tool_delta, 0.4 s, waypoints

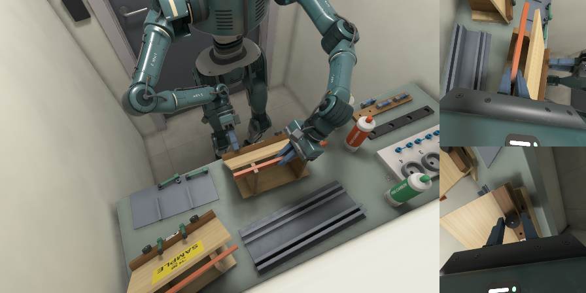R -13 772 460, 26 56 -78, 2 81 59, 35. L 121 648 331, -55 81 -18, -32 -1 95, 9. Base. Camera 842, -8 86 51, 100 10 0

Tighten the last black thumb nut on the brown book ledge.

R500500500499500499465 L500500501500500500491 B500500500
